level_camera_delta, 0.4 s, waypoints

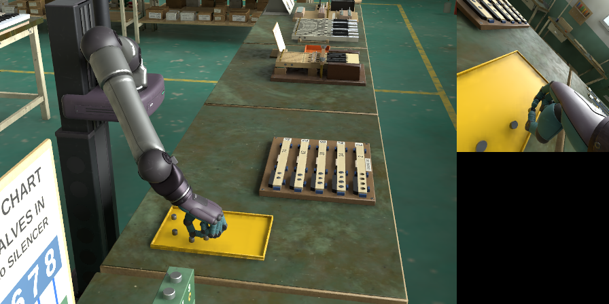R -55 775 1159, 0 100 0, 100 0 1, 2, tips 18 33 107, 18 57 109, 6 44 68, -10 41 60, -21 40 55. Base. Camera 1621, 0 42 91, 100 0 0

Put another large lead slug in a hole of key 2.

R580470550500500500498t500506497i501493496m500500496r500501497l500501497 B501500500
